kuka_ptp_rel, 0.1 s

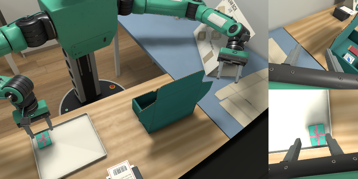R joints 96 83 -93 128 85 -86 51, 454 -403 877, 17 -2 -98, -10 -100 1, 61. L joints 75 58 -64 83 118 -52 -45, 740 305 983, 48 -73 -49, -84 -54 -3, 59. Torso joints 502. Base. Camera 1005 -369 1585, -54 40 -74, 59 81 1

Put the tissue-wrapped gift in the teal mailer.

R: PTP_REL {A1 -0.03, A2 0.13, A3 -0.01, A4 -0.01, A5 -0.01, A6 0.04, A7 -0.13}
